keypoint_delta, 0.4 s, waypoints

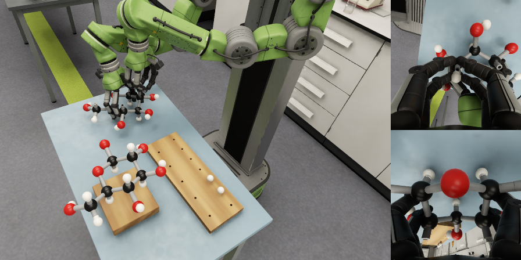R -183 674 722, 29 94 -16, 51 0 86, 92, tips 16 -58 146, 18 50 145, -18 51 145, -18 -51 145. L -130 589 741, 1 100 6, -61 5 -79, 0, tips 18 8 145, 18 -7 144, -18 -15 146, -18 17 146. Base. Camera 716, 6 73 68, 100 -8 0

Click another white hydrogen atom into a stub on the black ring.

R500501501508499512493500486t502536499i500452493m500451492r501549493 L496506502507499495507499495t500500499i500500500m500509496r500492497 B500500500
